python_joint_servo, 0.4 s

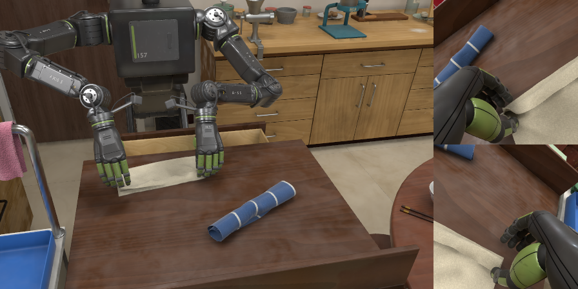R joints 98 40 -111 100 59 -49 70, 558 -132 844, -1 11 -99, 99 13 0, 40, tips 15 19 124, 21 74 125, 4 74 125, -12 75 122, -28 76 109. L joints 51 29 -57 106 29 -85 63, 526 83 814, 1 -12 -99, -100 -4 0, 24, tips 15 -28 124, 21 -66 126, 4 -67 125, -12 -67 122, -28 -69 109. Torso joints 337. Base. Camera 1435 -62 1496, -82 18 -54, 20 98 1
right.servo_j([1.703, 0.705, -1.939, 1.754, 1.033, -0.849, 1.230])
right.gripper.move(0.040)
right.move_thumb(0.015, 0.019, 0.124)
right.move_index(0.021, 0.074, 0.125)
right.move_middle(0.004, 0.074, 0.125)
right.move_ring(-0.012, 0.075, 0.122)
right.move_little(-0.028, 0.076, 0.109)
left.servo_j([0.894, 0.505, -0.996, 1.847, 0.510, -1.485, 1.095])
left.gripper.move(0.024)
left.move_thumb(0.015, -0.028, 0.124)
left.move_index(0.021, -0.066, 0.126)
left.move_middle(0.004, -0.067, 0.125)
left.move_ring(-0.012, -0.067, 0.122)
left.move_little(-0.028, -0.069, 0.109)
torso.move(0.337)
base.move(0.000, 0.000, 0.000)

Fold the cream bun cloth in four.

right.move_little(-0.028, 0.077, 0.109)
left.gripper.move(0.014)
left.move_thumb(0.015, -0.032, 0.124)
left.move_index(0.021, -0.059, 0.126)
left.move_middle(0.004, -0.062, 0.125)
left.move_ring(-0.012, -0.062, 0.122)
left.move_little(-0.028, -0.064, 0.109)
